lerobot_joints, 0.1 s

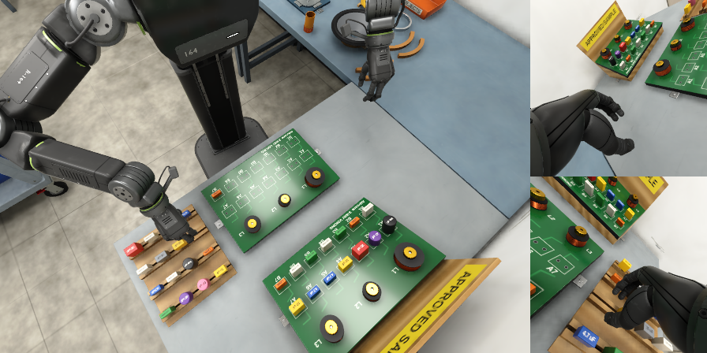R joints 34 73 -54 122 -138 54 -133, 462 -283 50, -1 0 -100, 99 15 -1, 30, tips 13 18 105, 20 61 105, 5 61 105, -8 34 55, -18 33 48. L joints 112 102 -118 138 67 -55 28, 382 326 153, 0 0 -100, -97 25 0, 39, tips 12 -14 105, 20 -65 106, 5 -65 105, -8 -33 56, -18 -32 50. Torso joints 743. Base. Camera 658 -136 702, -32 15 -94, 48 88 -2
{"right_j1.pos": 33.6, "right_j2.pos": 72.5, "right_j3.pos": -53.7, "right_j4.pos": 121.5, "right_j5.pos": -138.3, "right_j6.pos": 54.4, "right_j7.pos": -133.0, "right_grip.pos": 37, "right_thumb_x.pos": 12.7, "right_thumb_y.pos": 18.4, "right_thumb_z.pos": 104.9, "right_index_x.pos": 20.0, "right_index_y.pos": 60.5, "right_index_z.pos": 105.4, "right_middle_x.pos": 5.1, "right_middle_y.pos": 60.9, "right_middle_z.pos": 105.5, "right_ring_x.pos": -8.5, "right_ring_y.pos": 33.5, "right_ring_z.pos": 55.2, "right_little_x.pos": -18.3, "right_little_y.pos": 33.2, "right_little_z.pos": 48.1, "left_j1.pos": 112.4, "left_j2.pos": 101.8, "left_j3.pos": -117.9, "left_j4.pos": 137.7, "left_j5.pos": 66.7, "left_j6.pos": -55.4, "left_j7.pos": 27.6, "left_grip.pos": 48, "left_thumb_x.pos": 12.3, "left_thumb_y.pos": -13.7, "left_thumb_z.pos": 104.8, "left_index_x.pos": 20.1, "left_index_y.pos": -64.8, "left_index_z.pos": 105.6, "left_middle_x.pos": 5.4, "left_middle_y.pos": -65.0, "left_middle_z.pos": 105.3, "left_ring_x.pos": -8.1, "left_ring_y.pos": -33.4, "left_ring_z.pos": 55.6, "left_little_x.pos": -18.0, "left_little_y.pos": -32.4, "left_little_z.pos": 49.8, "t1.pos": 743.4, "forward.pos": 0.0, "left.pos": 0.0, "turn_left.pos": 0.0}

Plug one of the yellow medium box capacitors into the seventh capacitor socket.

{"right_j1.pos": 35.0, "right_j2.pos": 74.3, "right_j3.pos": -53.3, "right_j4.pos": 114.3, "right_j5.pos": -131.6, "right_j6.pos": 48.8, "right_j7.pos": -141.0, "right_grip.pos": 37, "right_thumb_x.pos": 12.8, "right_thumb_y.pos": 18.3, "right_thumb_z.pos": 104.9, "right_index_x.pos": 19.9, "right_index_y.pos": 60.1, "right_index_z.pos": 105.4, "right_middle_x.pos": 5.2, "right_middle_y.pos": 60.3, "right_middle_z.pos": 105.8, "right_ring_x.pos": -8.6, "right_ring_y.pos": 33.3, "right_ring_z.pos": 54.6, "right_little_x.pos": -18.3, "right_little_y.pos": 33.2, "right_little_z.pos": 49.1, "left_j1.pos": 112.4, "left_j2.pos": 101.8, "left_j3.pos": -117.9, "left_j4.pos": 137.7, "left_j5.pos": 66.6, "left_j6.pos": -55.5, "left_j7.pos": 27.6, "left_grip.pos": 48, "left_thumb_x.pos": 12.5, "left_thumb_y.pos": -13.8, "left_thumb_z.pos": 104.9, "left_index_x.pos": 20.2, "left_index_y.pos": -65.3, "left_index_z.pos": 105.5, "left_middle_x.pos": 5.3, "left_middle_y.pos": -65.7, "left_middle_z.pos": 104.9, "left_ring_x.pos": -8.1, "left_ring_y.pos": -33.4, "left_ring_z.pos": 55.7, "left_little_x.pos": -17.8, "left_little_y.pos": -32.4, "left_little_z.pos": 49.9, "t1.pos": 743.4, "forward.pos": -0.1, "left.pos": 0.0, "turn_left.pos": 0.0}
